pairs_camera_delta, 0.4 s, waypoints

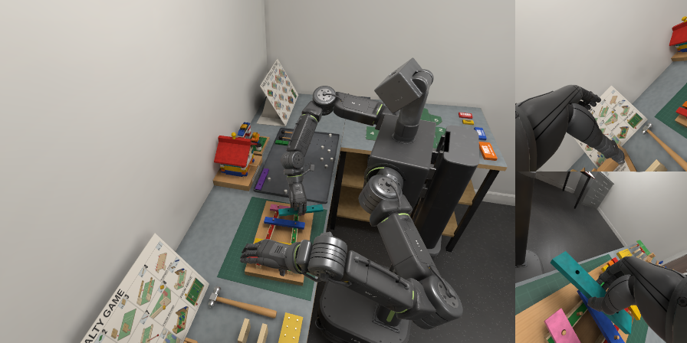R 173 149 1229, 8 75 66, 12 65 -75, 22, tips 14 23 105, 18 58 106, 2 57 107, -8 34 56, -17 33 50. L 18 223 758, -24 62 75, 86 50 -13, 81, tips 13 10 103, 18 -89 104, 3 -90 105, -11 -90 102, -24 -88 86. Base. Camera 1845, -7 -75 -66

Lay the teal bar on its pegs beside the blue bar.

R: position x=-73 y=+53 z=-11 rotation rx=+0.8 ry=+12.9 rz=+12.5 grip=-15 thumb thumb_x=+2 thumb_y=+25 thumb_z=-9 index index_x=-1 index_y=-16 index_z=-5 middle middle_x=+1 middle_y=-7 middle_z=-2 ring ring_x=+0 ring_y=+0 ring_z=+0 little little_x=+0 little_y=+0 little_z=+0 | L: position x=+0 y=+1 z=+0 rotation rx=+0.1 ry=+0.0 rz=+0.1 | base forward=+0 left=+0 turn_left=+0.0
